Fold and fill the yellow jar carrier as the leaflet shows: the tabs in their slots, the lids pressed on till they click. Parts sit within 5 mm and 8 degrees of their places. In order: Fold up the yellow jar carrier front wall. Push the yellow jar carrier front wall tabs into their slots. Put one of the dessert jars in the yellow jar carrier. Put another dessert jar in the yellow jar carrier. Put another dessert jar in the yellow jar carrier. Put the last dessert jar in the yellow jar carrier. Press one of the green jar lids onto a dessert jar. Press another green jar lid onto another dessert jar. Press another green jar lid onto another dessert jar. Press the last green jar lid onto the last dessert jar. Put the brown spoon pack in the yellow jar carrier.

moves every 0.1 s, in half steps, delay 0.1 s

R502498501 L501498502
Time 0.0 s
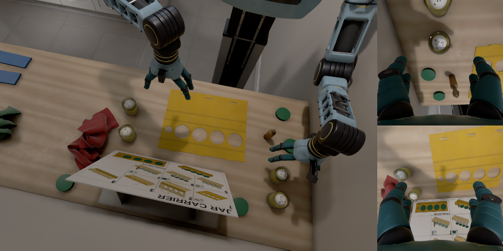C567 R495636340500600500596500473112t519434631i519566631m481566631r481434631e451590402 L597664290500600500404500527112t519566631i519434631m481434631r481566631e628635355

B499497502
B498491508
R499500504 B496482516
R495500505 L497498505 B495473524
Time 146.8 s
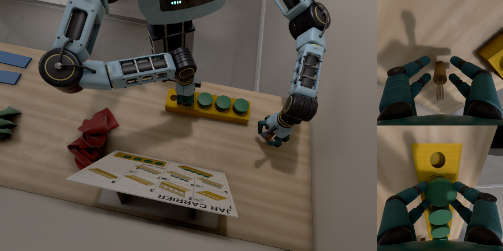C567 R511675356508599509516490598041t520472630i519530631m481528631r481473631e433610332 L588682318500600500445500584034t519525631i519475631m481474631r481525631e607619392

R499506502488500501500i504452474m504453472r504545473
Ri504452474m504453472r504545473
Ri504452474m504453473r504545474
Ri504452474m504453473r504545474
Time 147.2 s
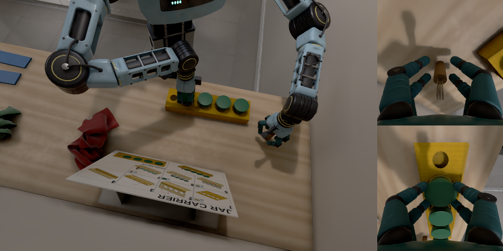C567 R511676356507600499516500599041t520472630i519530631m481528631r481474630e436609331 L588682318500600500446500584034t519525631i519475631m481474631r481525631e607619392

Ri504452474m504453472r504545473
Ri504452474m504453472r504545473
R498506501i504452474m504453472r504545473
R498512501i504452474m504453472r504545473
R498518501i504452474m504453472r504545473
R498522501i504452474m504453473r504545474
R498524501t499532486
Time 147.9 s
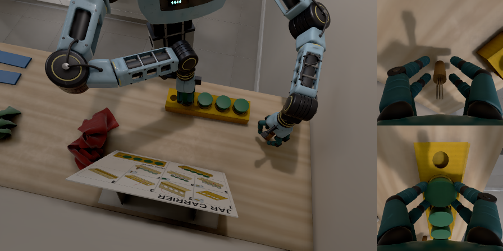C567 R511677356507600498516501599041t520472630i519530631m481528631r481474630e436609331 L588682318500600500446500584034t519525631i519475631m481474631r481525631e607619392

R498524501
R498518501
R498506501
R498500501
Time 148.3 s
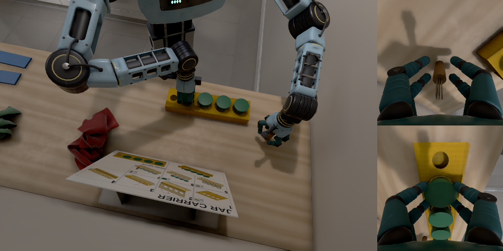C567 R511677356507600498516501599041t520473630i519530630m481528631r481474630e436610331 L588682318500600500446500584034t519525631i519475631m481474631r481525631e607619392

R498500501
hold
hold
hold
hold
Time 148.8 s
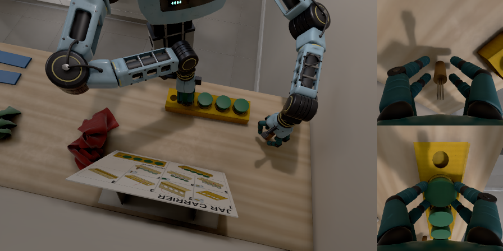C567 R511677356508600498516500599041t520473630i519530631m481528631r481474630e436610331 L588682318500600500446500584034t519525631i519475631m481474631r481525631e607619392

R498498501
R498494501
R498490501
R499486502
R499488502
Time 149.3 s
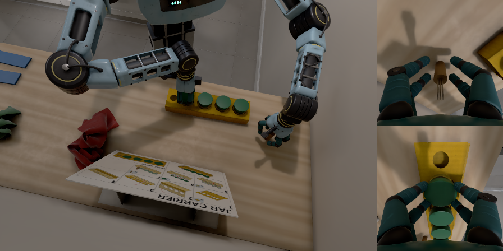C567 R511676355507600499516500599041t520473630i519530631m481528631r481474630e436610331 L588682318500600500446500584034t519525631i519475631m481474631r481525631e607619392

hold
hold
hold
R499504502
R499508502
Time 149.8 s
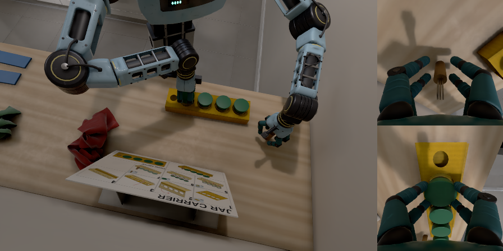C567 R511675355507600499516500599041t520473630i519530631m481528631r481474630e436609331 L588682318500600500446500584034t519525631i519475631m481474631r481525631e607619392

R499512502
R498510501
hold
hold
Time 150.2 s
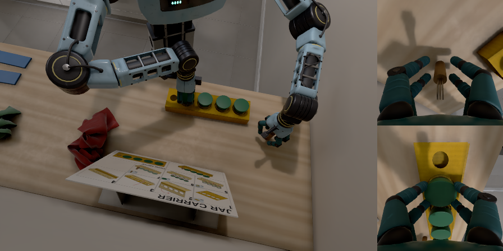C567 R511676356507600499516500599041t520473630i519530631m481528631r481474630e436610331 L588682318500600500446500584034t519525631i519475631m481474631r481525631e607619392

Rt499524492i500462484m500462483r500536483 Lt500495500i500506500m500506500r500495500
Rt499509498i500486497m500486497r500513497 Lt500498500i500503500m500502500r500498500
Rt500499500i500501500m500501500r500499500 Lt500494498i500511497m500510497r500490497
Rt500497500i500503500m500503500r500497500 Lt500496500i500505500m500505500r500496500
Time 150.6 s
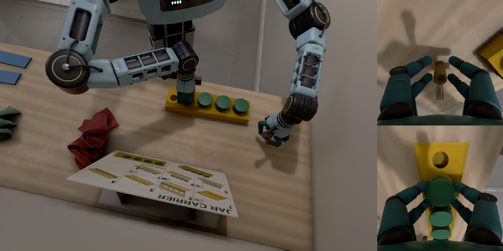C567 R511676356507600499516500599043t520472630i519531631m481529631r481473631e436610331 L588682318500600500446500584028t519522631i519478631m481478631r481522631e607619392

Rt500495500i500504500m500504500r500495500 Li500504501r500497501
Rt499490501i500508500m500509500r500489500 Lt500498501i500502501m500498501r500502501
Rt498490501i500509500m500510500r500489500 Lt500496500i500503500r500502500
Rt498495501i500504500m500506500r500493500 Lt500496500
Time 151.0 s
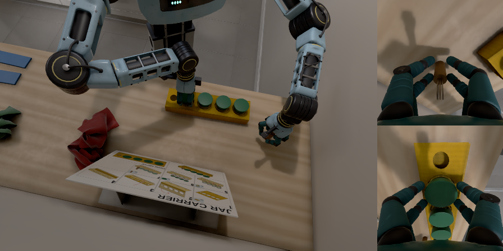C567 R511677355507600499516500599058t520464630i519538631m481536631r481465631e436610331 L588682318500600500446500584018t519518631i519484631m481479631r481521631e607619392

Ri500500501m500502500r500498500 Lt500496499i500509497m500511497r500489497
Ri500498500m500499500 Lt500491496i500518492m500521492r500479493
Lt499500500i500501500m500501500r500499500
Lt500497499i500504499m500510497r500492497
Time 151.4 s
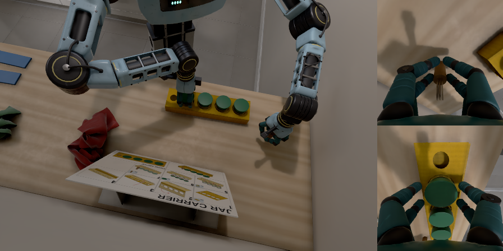C567 R511677355507600499516500599062t518461631i519539631m481540631r481461631e436610331 L588682318500600500446500584000t519510629i519495627m481481631r481519631e607619392

Lt500493498i500509496m500519493r500482493
Lt500488495i500516491m500524489r500477490
Lt500491496i500512493m500522490
Lt500498499i500503498m500513495r500487495
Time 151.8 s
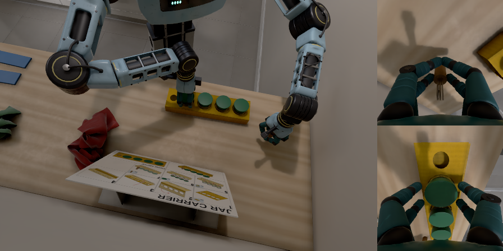C567 R511677355507600499516500599062t518461631i519539631m481539631r481461631e436610331 L588682318500600500446500584000t518508628i519497627m481483631r481519630e607619392

R499496502 L499496502t500505502i500493503m500503499r500497499
R496480501 L499478502t500506502
R491462498 L499454502t500504501m500503499
R477444490 L498420501t500497499i500504498m500510497r500490497e512466493
